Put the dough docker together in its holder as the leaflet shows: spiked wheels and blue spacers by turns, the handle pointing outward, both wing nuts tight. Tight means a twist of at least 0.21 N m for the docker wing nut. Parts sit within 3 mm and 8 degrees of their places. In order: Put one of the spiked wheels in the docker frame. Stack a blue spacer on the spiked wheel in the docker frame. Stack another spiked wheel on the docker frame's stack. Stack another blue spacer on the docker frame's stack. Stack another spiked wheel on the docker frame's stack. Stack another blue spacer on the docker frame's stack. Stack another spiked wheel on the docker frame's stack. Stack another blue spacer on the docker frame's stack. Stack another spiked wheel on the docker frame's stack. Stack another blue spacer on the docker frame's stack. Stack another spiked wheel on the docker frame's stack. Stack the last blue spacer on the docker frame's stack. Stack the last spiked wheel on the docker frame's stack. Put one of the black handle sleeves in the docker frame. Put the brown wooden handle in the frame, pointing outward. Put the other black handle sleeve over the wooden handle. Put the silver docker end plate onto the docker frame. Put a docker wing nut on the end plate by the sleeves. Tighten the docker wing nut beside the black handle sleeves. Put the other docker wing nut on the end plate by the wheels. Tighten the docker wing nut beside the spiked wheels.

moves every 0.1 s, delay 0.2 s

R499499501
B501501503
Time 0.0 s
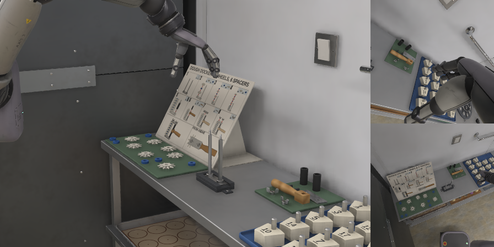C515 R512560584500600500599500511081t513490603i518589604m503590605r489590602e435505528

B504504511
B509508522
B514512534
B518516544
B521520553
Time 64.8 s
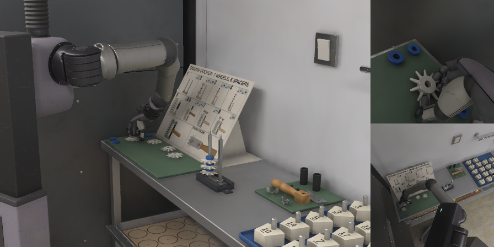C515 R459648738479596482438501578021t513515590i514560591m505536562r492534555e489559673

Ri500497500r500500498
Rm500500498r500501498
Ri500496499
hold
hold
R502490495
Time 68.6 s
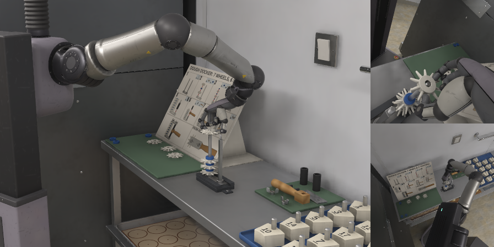C515 R525614639483597480424500565018t514518591i515559591m506537555r492536548e498536600

R500535500i500496499
R500537500t501502499i500498500m500500501r500500501
R499531500500500499500r500499501
R499522500m500499502r500499502
R499512500t500501500i500497499
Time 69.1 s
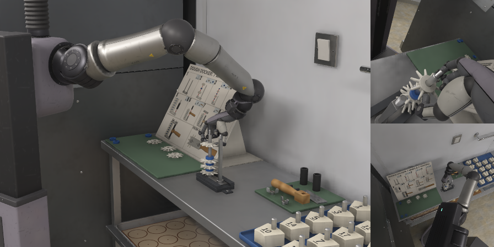C515 R525625639483596480424500565017t514519591i514558591m506537555r492536548e501541604

hold
hold
hold
hold
Ri500498499
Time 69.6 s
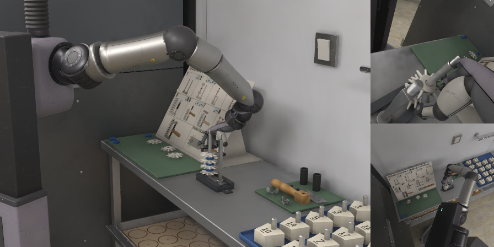C515 R525631639484597480424501565017t515519591i514559592m506536557r492535550e502544604

R499498501t500500499i500499500
Rt500498500i500501500
R499496501t500497500i500503500
R501489504t499496501i499504500
R503482510500501500500t499496500i499505500
R499479524500504500500t499496500
R490482539499508501500t500498500m500500501r500500501
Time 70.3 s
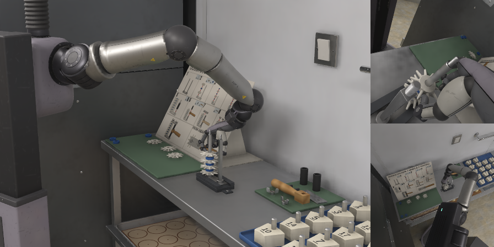C515 R525630640484597480424501565021t515516591i514562592m506536557r492535550e502544604

R472492551499513502500t500500499m500500503r500499503
R457501556499517502500m500500504r500499504
R446507557499520502500t499502500m500500504
R441509557499521502500t499501500r500500502
R439511557499522502500m500500502
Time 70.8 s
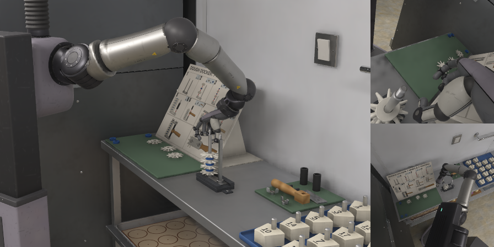C515 R519625655480596481433501574025t514513591i513565592m506536559r492534553e502539608

R439511557500522502500r500500501
R440511557500522502500
R440511557500522502500
R440511557500522503500
R439511557501521503500
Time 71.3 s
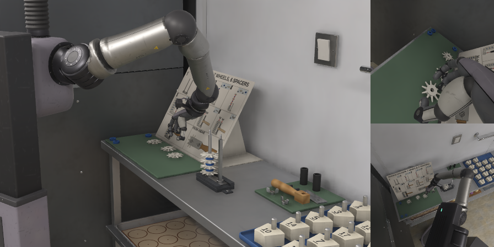C515 R497628676473595486455501589024t513514591i513565592m506536562r492534555e502535616

R439511557501521502500
R439511557501521502500
R439512557501522502500
R439512557501522503500
R439512556502522503500e490532559
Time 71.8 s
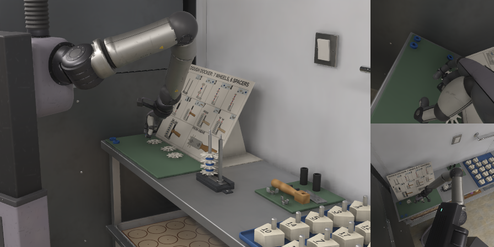C515 R470634702467594495486500599024t513514591i513565592m506536562r492534555e503538634

R442512553502521502500e485535558
R454516542502517502500
R468518528501511501500
R483515515
hold
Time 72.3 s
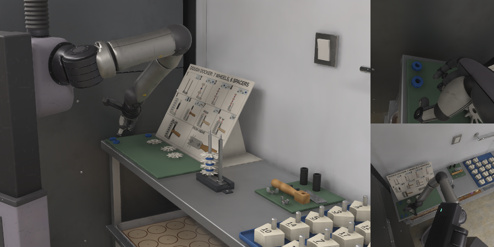C515 R447639724464593506515500599024t513514591i513565592m506536562r492534555e499549658

hold
hold
hold
R501504502t500501500i500498499
R501509503t501504500i501496499m500500498r500500499
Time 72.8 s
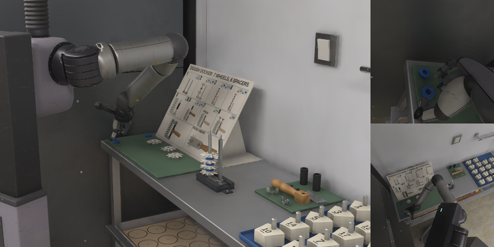C515 R443643728463593508520499598024t513514591i513565592m506536562r492534555e497554663

R501513503t500501500i500499500m499500500r500500501
R500514502t500503499i500497499m500500499r500500499
R500511501t500499500i500499500m500500501r500500501
Rt500502499i500496499m500500499r500500499
Rt501499501i500501501m500500501r500500501
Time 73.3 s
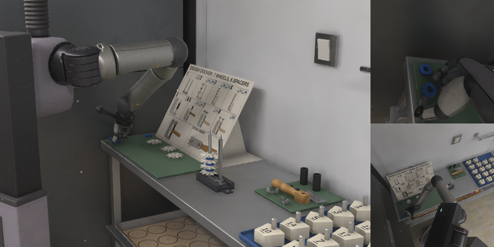C515 R444647729463593508520499598020t513517590i514562591m505536561r492534555e497558664

hold
hold
Rt500504500i500496500
Rt500505500
Ri501495500
Rt500503500i501495500
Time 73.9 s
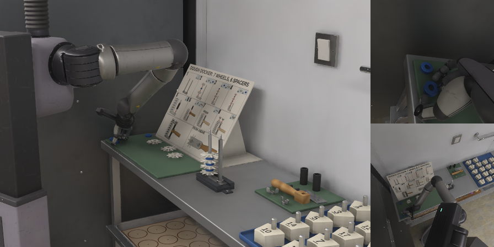C515 R444648729463593508520499598020t514517591i514561592m505536562r492534556e497559664

Ri501495500
Rt500502500i500495500
Rt500499499i500499499r500500499
Rt500502498i500497498m500500498r500500498
Rt500503498i501496498m500500497r500500497
Rt500504499
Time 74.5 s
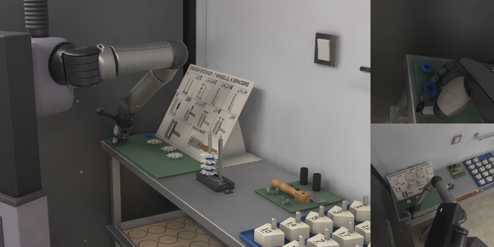C515 R444648729463593508520499598012t514521591i514554592m505536562r492534556e497559664

Rt500504499i501495498m500500497r500500498
Rm500500497r500500498
Rr500500498
Rm500500497r500500498
hold
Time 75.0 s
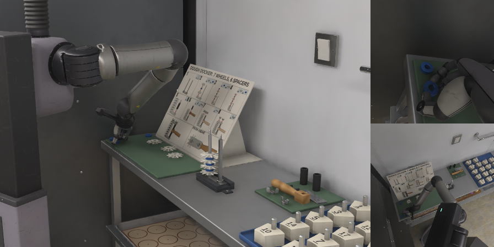C515 R444648729463593508520499598010t514522590i515554591m505536558r492534552e497559664

R501494497500499500500i501494498m500500497r500500498
R505485493500497500500
R517476481500493500500
R531471464500486500500m500501499r500501498
R544469449500481500500
R550469441500478500500
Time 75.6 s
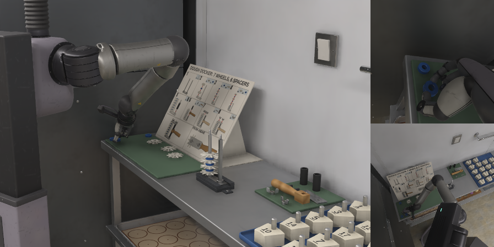C515 R446645727463593507517499599010t514523590i515554592m505536554r492534549e498555661

R552469438500477500500
R552469437499476500500r500501499
R553468437499476500500
R553468436499475500500e490471445
R554468436499475500500
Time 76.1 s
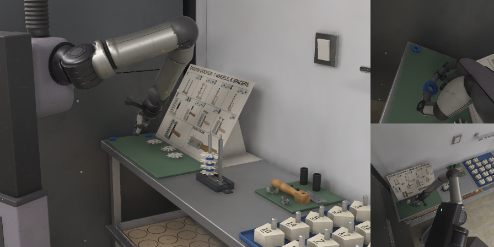C515 R466632704463593497488498599011t514523590i515554592m505537553r492535547e504539635

R554469436498475500500
R554469437498476500500
R554469436498476500500
R555469436498476500500
R555469436498475500500
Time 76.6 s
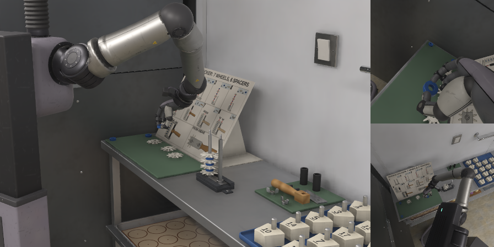C515 R488619678466593485455498589011t514523590i515554592m505537553r492536547e499530613

R555473435498475500500
R556480435499475499500
R551489440499478500500
R542496451499481500500
R528503465498487500500
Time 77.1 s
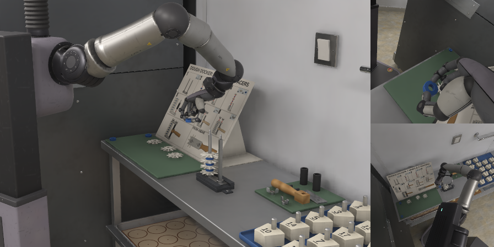C515 R511608652474593474428499569011t514523590i515554592m505537553r492536547e497530605

R516508480
R507512491
R502515497
R500513499500499499500
hold
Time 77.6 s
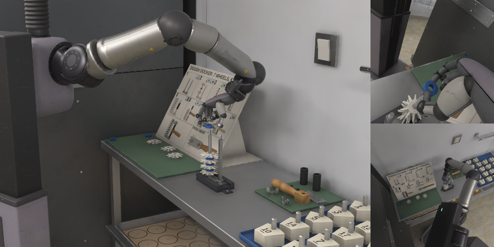C515 R523610638478593469417499556011t514523590i515554592m505537553r492536547e500535605

R499503501
hold
hold
hold
R500501500
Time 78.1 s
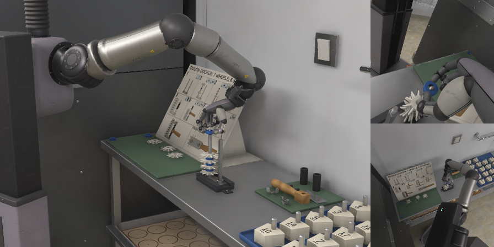C515 R523613638479593469416500555011t514523590i515554592m505537553r492536547e501537606

R500503500
R500509501
R499515501
R499527501
R499535500
R499533500
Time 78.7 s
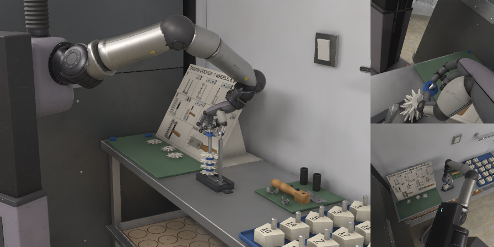C515 R524616638479593469416500555011t514523590i515554592m505537553r492536547e501538607

R499524500
R499513500501500500500
hold
hold
hold
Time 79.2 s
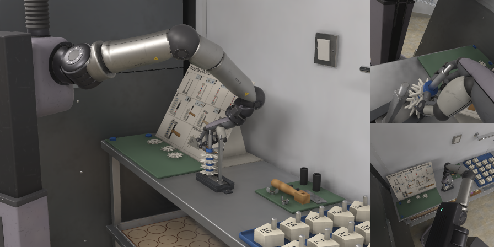C515 R524627638479593469416499555011t514523591i515554592m505537553r492536547e504544609

hold
Rt500501500i500497499
R499498501t499500500i500499500
Rt500498500i500502500
R500496502t500497501i500503500
R503489507t500496500i500504500
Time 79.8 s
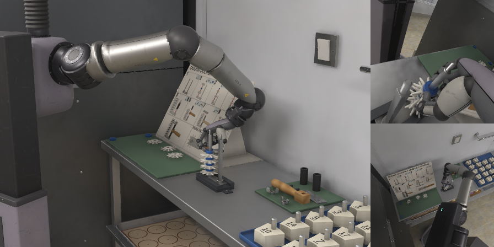C515 R524628638479593470416499555011t514522591i515555592m505537553r492536547e504544609

R505481517t499493500i499508499m500500502r500499502
R496479537500500499500t499489500i499512499m500500505r500499504
R484484556501499498500t498492500i498510499m500499506r500500505
R470497569502499497500t499495500m500499506r500499505
R462511574503499497500m500500504r500499504
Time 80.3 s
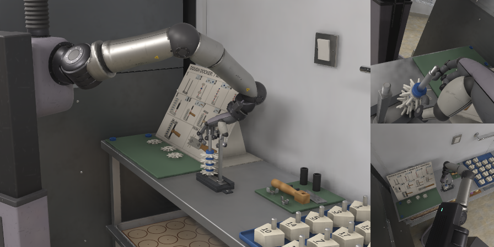C515 R525623643479593470416499555024t513514591i514564592m505537555r492535548e504542612

R458524574504499497500m500500503r500499504
R458532573504499497500
R458537571504499497500
R460538567504499497500
R468537553
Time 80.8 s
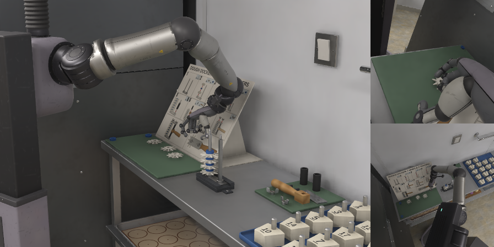C515 R511628672484595472415501553031t512509591i513570591m505536562r492534555e505541628

R478534536
R487524519
hold
hold
hold
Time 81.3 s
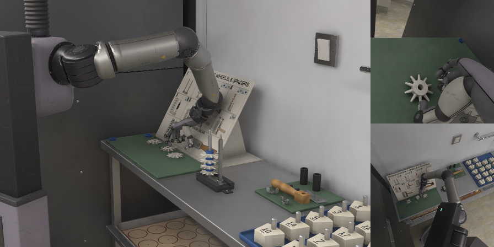C515 R499642692486596475415501552031t512509591i513570591m505536562r492534556e504549645

hold
hold
R499504498501501500500
R499508496
R498512496500502500500
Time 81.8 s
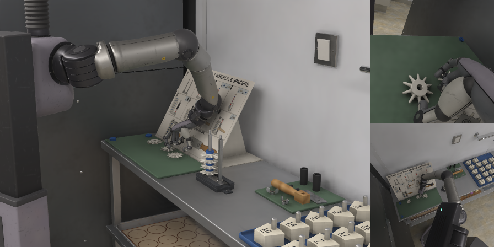C515 R499643692486596476415501552031t512509591i513570591m505536562r492534556e504550646

R499513497
R499510499
hold
hold
hold
